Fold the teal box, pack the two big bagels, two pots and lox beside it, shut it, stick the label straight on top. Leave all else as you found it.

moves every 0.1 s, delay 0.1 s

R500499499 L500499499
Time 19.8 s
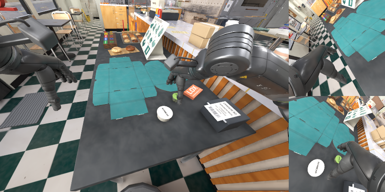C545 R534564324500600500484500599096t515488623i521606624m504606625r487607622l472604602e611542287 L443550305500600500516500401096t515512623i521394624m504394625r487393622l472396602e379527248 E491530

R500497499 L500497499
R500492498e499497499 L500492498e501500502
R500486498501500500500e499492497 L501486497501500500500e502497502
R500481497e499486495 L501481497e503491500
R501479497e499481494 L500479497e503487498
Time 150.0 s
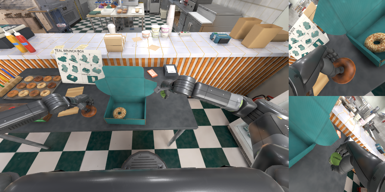C551 R525613344500600509484491598038t515518624i521572626m504571625r488565622l472568609e602581299 L410635337501600502485502401025t515474624i521433625m504434625r488438621l473436609e365560250 E499551

R427517497499503501500e428521530
R427520503498504501500e424518524
R427520505498505501500e423514517
R426520505498505501500e423510510
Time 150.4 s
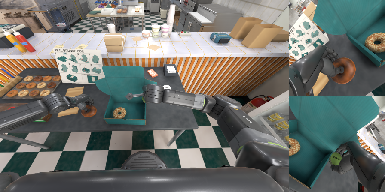C551 R495620342500600507488493599038t515518624i521572626m504571625r488565622l472568609e573589308 L410635337501600502485502401025t515474624i521433625m504434625r488438621l473436609e366560250 E499551

R432518505499504501500e428506503
R455512502
R484504501500501501500
R501500500
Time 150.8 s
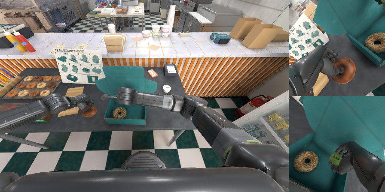C551 R473627344500600505493495600038t515518624i521572626m504571625r488565622l472568609e554591309 L410635337501600502485502401025t515474624i521433625m504434625r488438621l473436609e366560250 E499551

hold
hold
hold
hold
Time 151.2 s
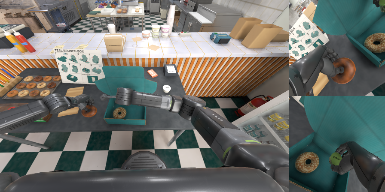C551 R473627344499600505493495600038t515518624i521572626m504571625r488565622l472568609e554591309 L410635337501600502485502401025t515474624i521433625m504434625r488438621l473436609e366560250 E499551

R500499500
hold
Lm500503500
R501499499
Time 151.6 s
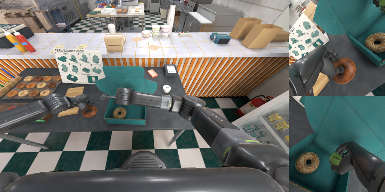C551 R473627344499600505493495600038t515518624i521572626m504571625r488565622l472568609e554591309 L410635337501600502485502401025t515474624i521433625m504434625r488438621l473436609e366560250 E499551

Lt500488497i499507498m500504499
Lr500501500l500501500
R500507497
R500523494501501500500
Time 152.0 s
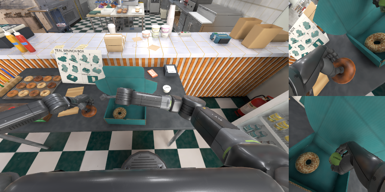C551 R473628344499600505493495600038t515518624i521572626m504571625r488565622l472568609e554591308 L410635337501600502485502401025t515474624i521434625m503435625r488439621l473437609e366560250 E499551

R500536493
R500541495500501500500e498516490
R500542498e498513491
R501540500
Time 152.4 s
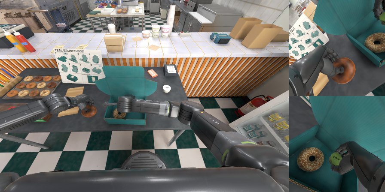C551 R472644343500600505494495600038t515518624i521572626m504571625r488565622l472568609e553597304 L410635337501600502485502401025t515474624i521434625m503435625r488439621l473437609e366560250 E499551

R501534499
R501526499
R501515499
R501507499
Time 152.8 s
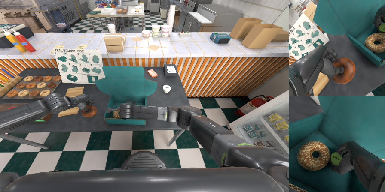C551 R472656342500600505494495600038t515518624i521572626m504571625r488565622l472568609e553601301 L410635337501600502485502401025t515474624i521434625m503435625r488439621l473437609e366560250 E499551

hold
Rt502514498
hold
Rt502511498i500494499m500497499
Rt500504500i500498500m500499500
Rt500499500i500501500m500501500r500501500l500501500
Rt500499500i500501500m500501500r500502500l500502500
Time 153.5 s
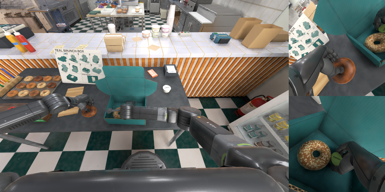C551 R472656343500600505494495600040t515517625i522573626m504572625r488565622l472568609e553602301 L410635337501600502485502401025t515474624i521434625m503435625r488439621l473437609e366560250 E499551

Rt500498500i500502500m500502500r500503500l500503500
Rt500498500i500502500m500502500r500503500l500503500
Rt500495500i500506500m500507500r500507500l500507500
Rt500491500i500511500m500512500r500516500l500517500
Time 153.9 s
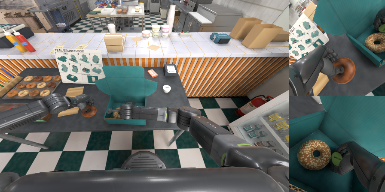C551 R472656342500600505494495600046t515515624i522576626m504575625r488570622l472572609e553602301 L410635337501600502485502401025t515474624i521434625m503435625r488439621l473437609e366560250 E499551

Rr500516500l501514501
Ri499506500l501508500
Rt500499500r500505500l500503500
Rm500501500
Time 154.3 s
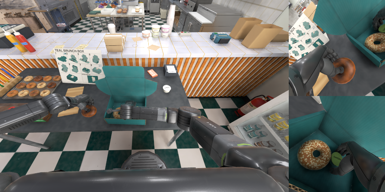C551 R472656342500600505494495600063t515507624i521586626m504585625r488586622l473587610e553602301 L410635337501600502485502401025t515474624i521434625m503435625r488439621l473437609e366560250 E499551

R501496500
R501484500
R501470499
R501460498e501486511
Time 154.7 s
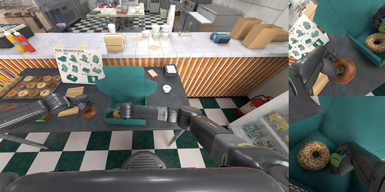C551 R472651343499600506495494600063t515508624i521586626m504586625r488586622l472588610e553600302 L410635337501600502485502401025t515474624i521434625m503435625r488439621l473437609e366560250 E499551

R501457497e500483513
R501452495
R501451492
R500466493
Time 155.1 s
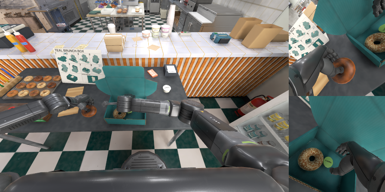C551 R472635341499600506495494600063t515508625i521586626m504586625r488586622l472588610e554595306 L410635337501600502485502401025t515474624i521434625m503435625r488439621l473437609e366560250 E499551

hold
hold
hold
hold
R530495498501498500500
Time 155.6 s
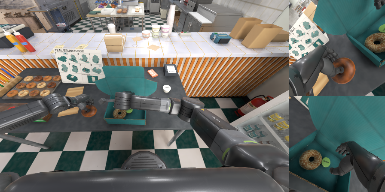C551 R472629340500600505495495600063t515508625i521586626m504586625r488586622l472588610e553593307 L410635337501600502485502401025t515474624i521434625m503435625r488439621l473437609e366560250 E499551

R559492497503496499500e559497499
R578490497503495499500e578493494
R577490496503495499500e577489488
R575491497503495500500e577487479
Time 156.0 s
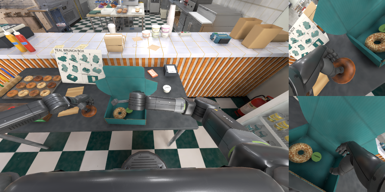C551 R494626340500600509489491599063t515508625i521586626m504586625r488586622l472588610e580591305 L410635337501600502485502401025t515474624i521434625m503435625r488439621l473437609e366560250 E499551

R574493499503496499500e576484472
R574497503503497499500e572480465
R574500507503497499500e568477458
R574503509503497500500e562474453
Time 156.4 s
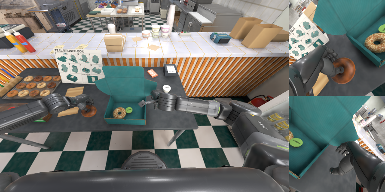C551 R523624340500599514484487598063t515508625i521586626m504586625r488586622l472588610e609583292 L410635337501600502485502401025t515474624i521434625m503435625r488439621l473437609e365560250 E499551

R575504509504498500500e555471449
R574505507503499500500e547469448
R574507504502499501500e540467447
R573513499e532468449
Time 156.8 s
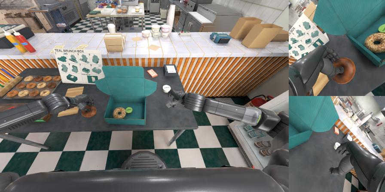C551 R552626344500598518481482597063t515508625i521586626m504586625r488586622l472588610e629571271 L410635337501600502485502401025t515474624i521434625m503435625r488439621l473437609e365560250 E499551

R572516494500499502500
R572518490499500502500
R568517490499500502500
R543511494500500502500
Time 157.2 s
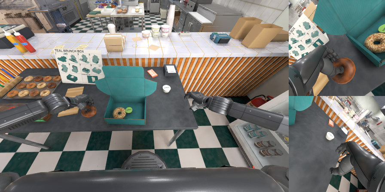C551 R581633342498598517480483596063t515508625i521586626m504586625r488586622l472588610e636559253 L410635337501600502485502401025t515474624i521434625m503435625r488439621l473437609e365560250 E499551

R518505498
hold
hold
hold
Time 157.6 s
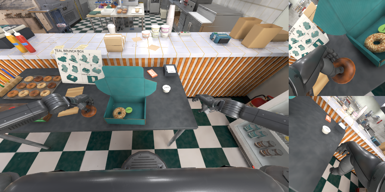C551 R589635341496598518480482596063t515508625i521586626m504586625r488586622l472588610e637558251 L410635337501600502485502401025t515474624i521434625m503435625r488439621l473437609e365560250 E499551

Lt500488497i501506499m500503500r500502500
L504498500500502500500
R500499500 L526491502501510498500
L548484504501520497500m501504499r500503499
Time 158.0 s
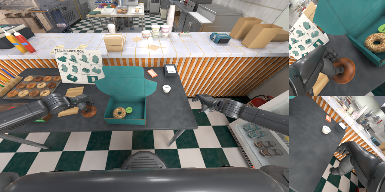C551 R589635341496598518480482596063t515508625i521586626m504586625r488586622l472588610e637558251 L411635337501600502483502402025t515474624i522434625m503435626r487439622l473437609e365560251 E499551

L557481504501527497500
L553484503500529499500
L556489503500529500500
L562494505500527502500
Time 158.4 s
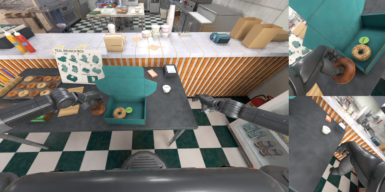C551 R589635341496598518480482596063t515508625i521586626m504586625r488586622l472588610e637558251 L432628338504600502449504414024t515474624i522434625m504435626r487440621l473437609e368564261 E499551

L568497507500526502500e525514550
L564498507500523503500
L543499504500515502500
L517499501
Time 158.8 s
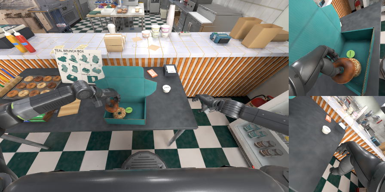C551 R589635341496598518480482596063t515508625i521586626m504586625r488586622l472588610e637558251 L458627341501600501423501436024t515474624i522434625m504435626r487440621l473437609e378569279 E499551

hold
L498499498501500499500
hold
hold
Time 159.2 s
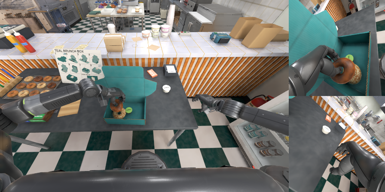C551 R589635341496598518480482596063t515508625i521586626m504586625r488586622l472588610e637558251 L460627341501600501421502438024t515474624i522434625m504435626r487440621l473437609e378569279 E499551

L500516500
L501533500500499500500
L501543499
L500539500
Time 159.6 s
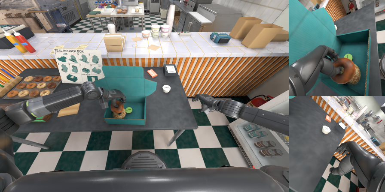C551 R589635341496598518480482596063t515508625i521586626m504586625r488586622l472588610e637558251 L460636341501600501422502438024t515474624i522434625m504435626r487440621l473437609e380574279 E499551

L499532500500500500500t501488497i499506498
L499522500
L499511499
hold
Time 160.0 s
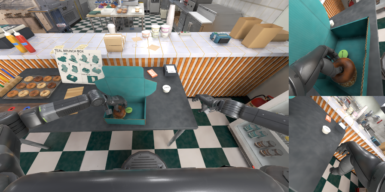C551 R589635341496598518480482596063t515508625i521586626m504586625r488586622l472588610e637558251 L460648341501600501422502438024t515473624i522433625m504435626r487440621l473437609e382578279 E499551

hold
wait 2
Lt500495499i500504499m500502499r500501500
L500500500t499500500i500501500m500500501r500499500
Lt500501500i500499500m500499500l500499500
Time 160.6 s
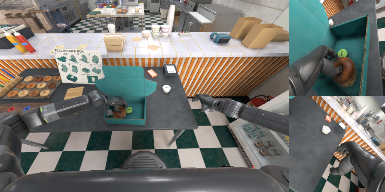C551 R589635341496598518480482596063t515508625i521586626m504586625r488586622l472588610e637558251 L460648341501600501422501438025t515474624i522433625m504434626r487440622l473437609e382579279 E499551

Lt500501500i500498500m500498500r500498500l500498500
Lt500502500i500498500m500498499r500498500l500497500
Lt500502500i500497500m500497500r500497500l500496500
Lt500509500i500492500m500490499r500490500l500489500
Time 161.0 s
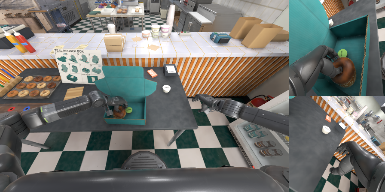C551 R589635341496598518480482596063t515508625i521586626m504586625r488586622l472588610e637558251 L460648341501600501422502438030t515476624i522431625m504432626r487438622l473435609e382579279 E499551

Lt500510500r500489500l500488500
Lt500507500i499496500r500489500l500489500
Lt500501500i499499500m500498500r500493500
hold
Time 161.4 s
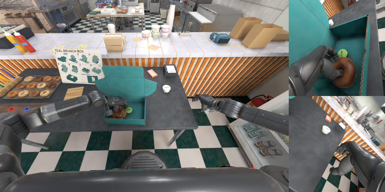C551 R589635341496598518480482596063t515508625i521586626m504586625r488586622l472588610e637558251 L460648341501600501422502438047t515485624i521423625m504423625r487425622l473421610e382579279 E499551

hold
L499491499
L499475499
L499459497
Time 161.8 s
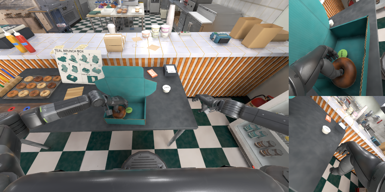C551 R589635341496598518480482596063t515508625i521586626m504586625r488586622l472588610e637558251 L460644341501600501422502438045t515483624i521423625m504423625r487423622l473420610e381577279 E499551

L499450493e490477498
L499458492
L499476495
hold
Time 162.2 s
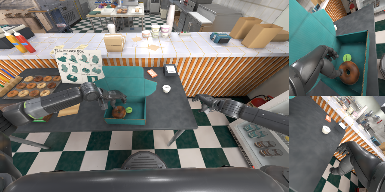C551 R589635341496598518480482596063t515508625i521586626m504586625r488586622l472588610e637558251 L460629339501600502422502438045t515483624i521423625m504423625r487423622l473420610e378570278 E499551

hold
hold
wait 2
L498500500
hold
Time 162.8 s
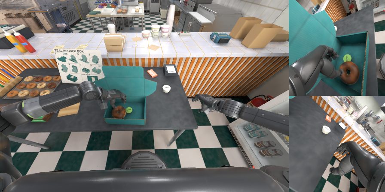C551 R589635341496598518480482596063t515508625i521586626m504586625r488586622l472588610e637558251 L460629339501600501422502438045t515483624i521423625m504423625r487423622l473420610e378570278 E499551

hold
hold
R484501522498503500500t500497500i500503500m500504500r500503500l500503499 L474503498502490499500
R469503545497505500500t500491500i500509500m500509500r500509500l500508497 L449506497504479498500
